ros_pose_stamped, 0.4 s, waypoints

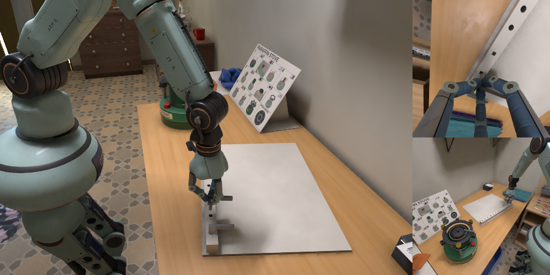R 389 -298 104, 1 -1 -100, 98 -22 1, 3, tips 0 -8 145, 9 4 145, -10 4 145. Base. Camera 239 -846 644, 21 82 -53, 97 -26 -1
pose: {position: {x: 0.3886, y: -0.2976, z: 0.1042}, orientation: {x: 0.780, y: 0.626, z: 0.002, w: 0.006}}
gripper: {position: 0.0026}
thumb: {thumb_x: 0.0000, thumb_y: -0.0078, thumb_z: 0.1445}
index: {index_x: 0.0085, index_y: 0.0041, index_z: 0.1452}
middle: {middle_x: -0.0096, middle_y: 0.0043, middle_z: 0.1449}
base: {forward: 0.0000, left: 0.0000, turn_left: 0.000}

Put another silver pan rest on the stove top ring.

pose: {position: {x: 0.4073, y: -0.2239, z: 0.1539}, orientation: {x: 0.663, y: 0.749, z: 0.006, w: -0.006}}
gripper: {position: 0.0185}
thumb: {thumb_x: 0.0000, thumb_y: 0.0115, thumb_z: 0.1318}
index: {index_x: -0.0185, index_y: -0.0099, index_z: 0.1232}
middle: {middle_x: 0.0174, middle_y: -0.0097, middle_z: 0.1239}
base: {forward: -0.0001, left: 0.0000, turn_left: 0.000}
